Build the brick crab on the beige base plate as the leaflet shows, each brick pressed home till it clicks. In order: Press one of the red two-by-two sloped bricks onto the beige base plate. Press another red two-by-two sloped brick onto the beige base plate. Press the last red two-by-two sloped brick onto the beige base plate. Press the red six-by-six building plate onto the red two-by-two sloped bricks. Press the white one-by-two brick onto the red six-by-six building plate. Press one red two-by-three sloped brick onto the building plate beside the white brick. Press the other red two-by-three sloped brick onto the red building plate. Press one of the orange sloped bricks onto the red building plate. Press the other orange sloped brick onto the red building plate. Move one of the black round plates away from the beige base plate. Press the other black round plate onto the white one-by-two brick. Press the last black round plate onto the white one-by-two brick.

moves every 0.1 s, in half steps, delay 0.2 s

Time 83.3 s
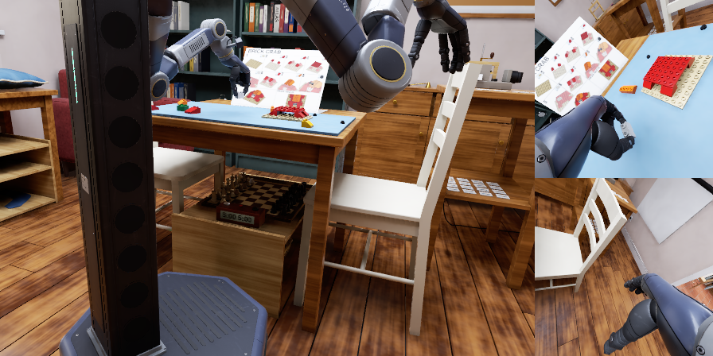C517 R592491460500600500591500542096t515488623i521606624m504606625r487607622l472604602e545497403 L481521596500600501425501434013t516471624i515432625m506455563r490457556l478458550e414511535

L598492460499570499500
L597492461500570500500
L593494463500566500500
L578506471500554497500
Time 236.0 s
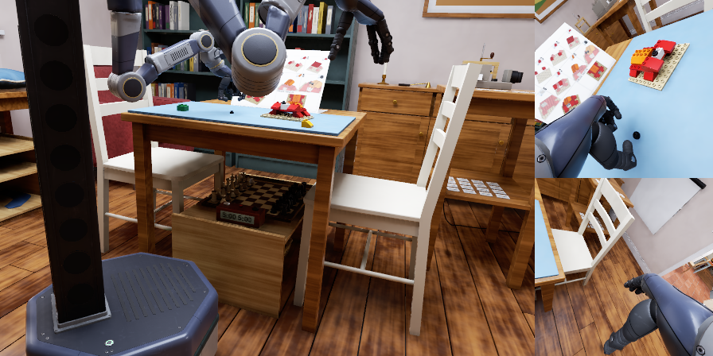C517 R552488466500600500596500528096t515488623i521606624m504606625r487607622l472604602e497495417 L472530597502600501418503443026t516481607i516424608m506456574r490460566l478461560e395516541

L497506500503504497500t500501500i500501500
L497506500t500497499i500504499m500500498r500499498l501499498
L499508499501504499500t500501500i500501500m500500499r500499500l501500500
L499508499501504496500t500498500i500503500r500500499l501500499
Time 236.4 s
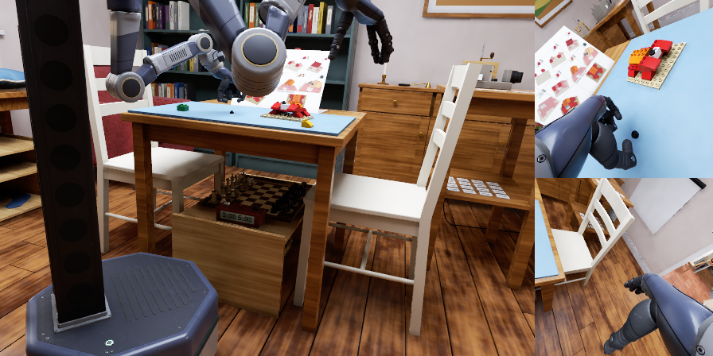C517 R552488466500600500596500528096t515488623i521606624m504606625r487607622l472604602e497495417 L472532596504600503416505445025t516481606i516426608m506456574r490460566l478461560e395516538

L497506497t500501500i500500501m500500501r500500501l500500501
L497504497501502499500t500498499i500503499m500500499r500500499l500500499
Lt501499500i500499500m500500501r500500501l500500501
Lt500499500
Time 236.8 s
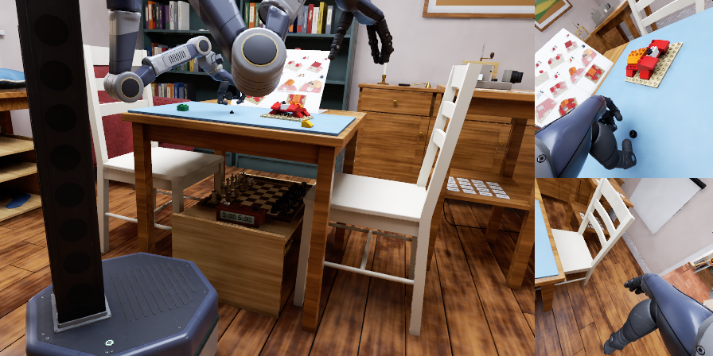C517 R552488466500600500596500528096t515488623i521606624m504606625r487607622l472604602e497495417 L472534596506600503415507447022t516479606i517429608m506456574r490460565l479461559e395516535

Lt500500501
hold
hold
L497514500t501495500i501505500
L497528500
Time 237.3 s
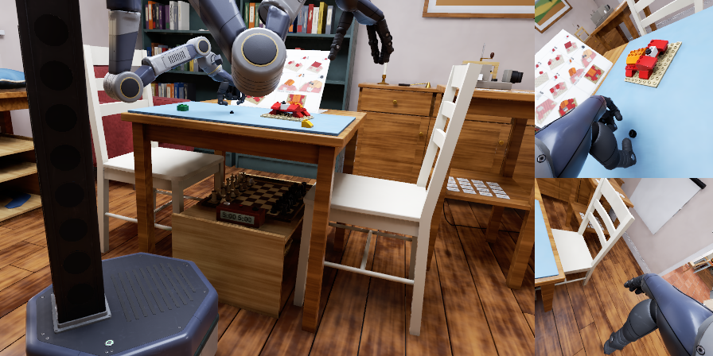C517 R552488466500600500596500528096t515488623i521606624m504606625r487607622l472604602e497495417 L472534596506600504415507448021t516478607i517428607m506456574r490460566l479461560e395516534

L499532499
L499528499t500498500i500505500
L497520500t500499500i500505500
L499512501t500498500i500505500
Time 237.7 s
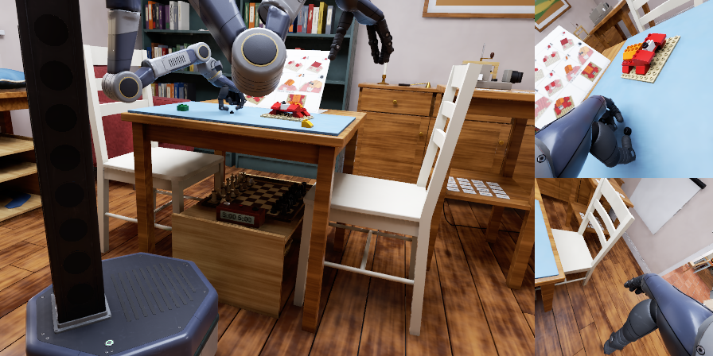C517 R552488466500600500596500528096t515488623i521606624m504606625r487607622l472604602e497495417 L472540596506600504415507448014t517473607i518433608m506456574r490460566l479461560e395516531

Lt500497500i500505500
L499504499499500499500t500496500i500505500
Li501505500
Lt501496500i501505500
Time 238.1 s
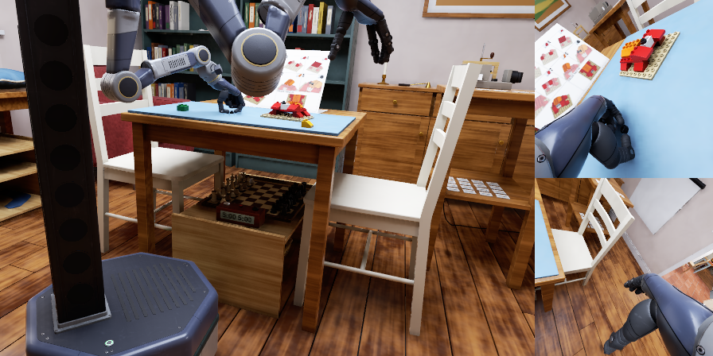C517 R552488466500600500596500528096t515488623i521606624m504606625r487607622l472604602e497495417 L472541596506600504415507448009t517471606i518439608m506456574r490460566l479461560e395516530

Li500503500
Lt501499500i500502499m500500499l500500499
Lt501497499i501504497m500500497r500500497l500500498
Lt501495498i502506496l501500497
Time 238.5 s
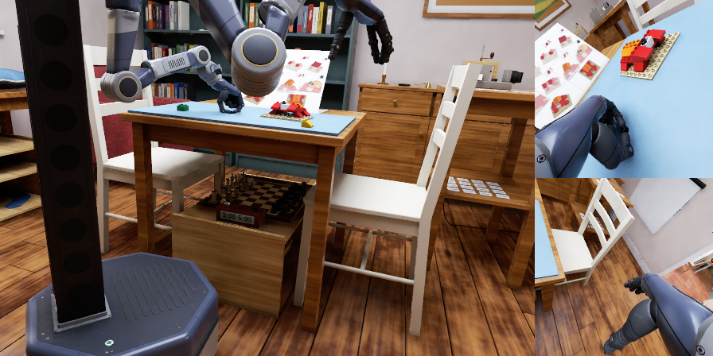C517 R552488466500600500596500528096t515488623i521606624m504606625r487607622l472604602e497495417 L472541596507600503415507448005t517469606i518442608m506456574r490460566l479461560e395516530

Lm500500497r500500497
Lt500494497i501508496m500500497r500500497l501499497
Lm500500497
Lm500500497r500500497l500500498
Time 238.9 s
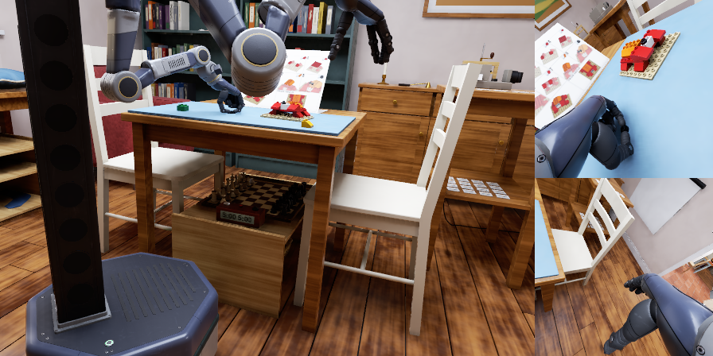C517 R552488466500600500596500528096t515488623i521606624m504606625r487607622l472604602e497495417 L472541596507600504415508448004t518467606i519441608m506456571r490460563l479461557e395516530

L499500499m500500497r500500497l500500498
L499492499
L500480500500498500500m500500497r500499497l500499498
L504458498500492500500
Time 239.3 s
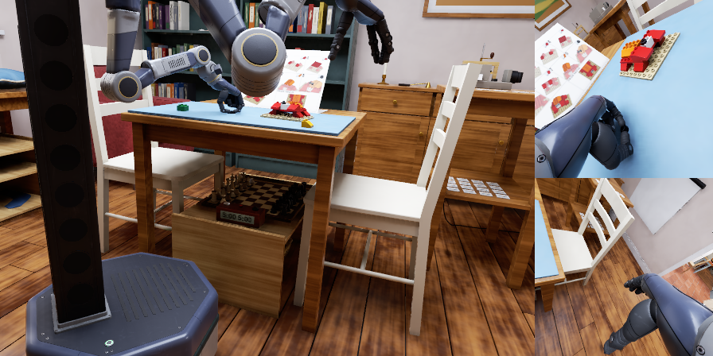C517 R552488466500600500596500528096t515488623i521606624m504606625r487607622l472604602e497495417 L472541596507600503415507448003t518467606i518441608m506456567r491460560l479460554e395516530

L515440495501488499500m500500497r499499498l500499498
L546440485500482500500
L578450476500476500500e515488618
L596460471500474500500m500499499r500499499l500499499
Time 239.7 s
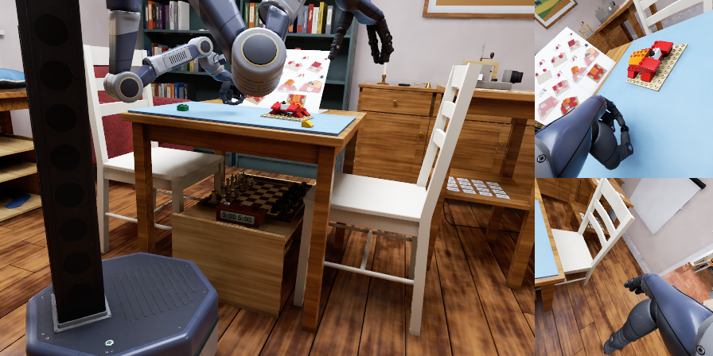C517 R552488466500600500596500528096t515488623i521606624m504606625r487607622l472604602e497495417 L477530594506600504420508440003t518467606i518441608m506456564r490459557l479459552e395516540

L603468469500472500500
L607468468500472500500
L606468466500472497500
L604470465500472497500
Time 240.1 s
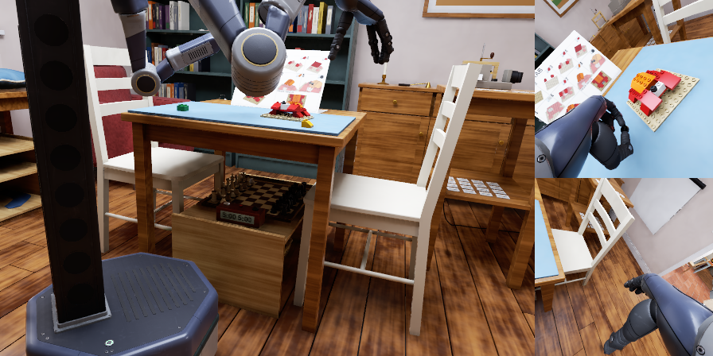C517 R552488466500600500596500528096t515488623i521606624m504606625r487607622l472604602e497495417 L497524589504600506432507427004t518467606i518441608m506455563r490458556l478458551e403511561

L599476468500474497500
L574502475500480497500
L544530484500486497500
L519536493499492499500
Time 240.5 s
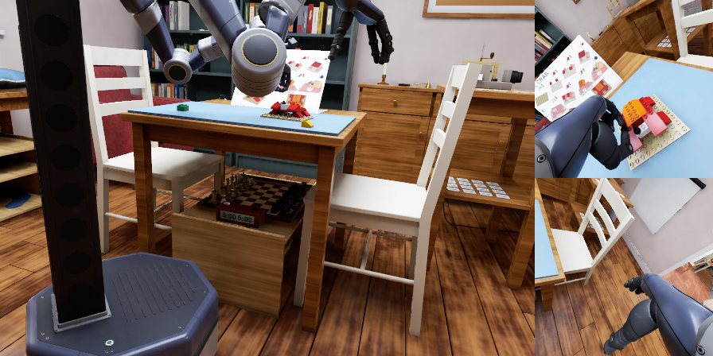C517 R552488466500600500596500528096t515488623i521606624m504606625r487607622l472604602e497495417 L520519582504600507449508414004t518467606i518441608m506455563r490458556l478458551e432498570

L504528498500496500500
hold
L496504499
hold
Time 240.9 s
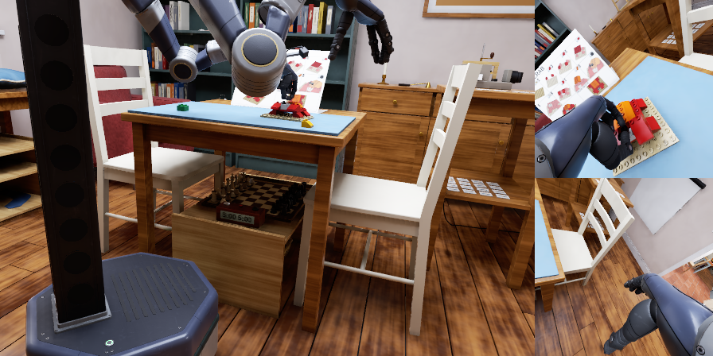C517 R552488466500600500596500528096t515488623i521606624m504606625r487607622l472604602e497495417 L523525581503600507453507412004t518467606i518441608m506455563r490458556l478458551e434498568

hold
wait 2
L497498503
hold
hold
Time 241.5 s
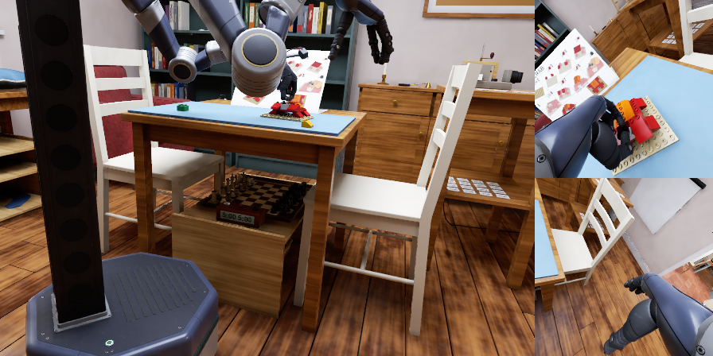C517 R552488466500600500596500528096t515488623i521606624m504606625r487607622l472604602e497495417 L523525581504600507453508412004t518467606i518441608m506455563r490458556l478458551e434499568

hold
L497500500
L496502502
L496506502
L496510502
L494510500
